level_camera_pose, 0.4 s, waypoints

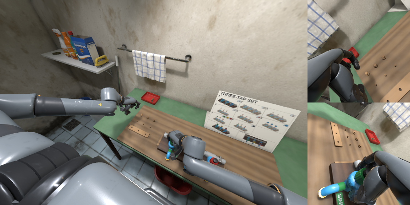R 113 599 266, 1 100 1, -33 0 94, 48, tips 16 14 123, 26 79 125, 6 79 124, -13 40 63. L -143 521 460, 0 100 1, -61 1 -79, 22, tips 17 -19 107, 26 -73 109, 6 -44 74, -13 -40 66. Base. Camera 703, 0 69 72, 100 0 0
R528650316501600501467500594048t500500500i500500500m500500500r500500500 L464630365500600501439501421022t500500500i500500500m500500500r500500500 B500500500

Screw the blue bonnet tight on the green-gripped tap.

R528649317500600501416499554048t501501500i500501500r500500503
